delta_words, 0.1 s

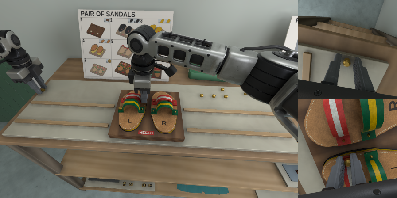R -16 356 350, 0 100 0, -5 0 -100, 13. L -471 399 450, 0 100 0, 6 0 100, 24. Base. Head 3 46. Camera 425, 0 72 69, 100 0 0

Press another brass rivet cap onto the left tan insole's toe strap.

R up 1 tipleft 1 open 11 L right 0 close 24 B500500500 E499500
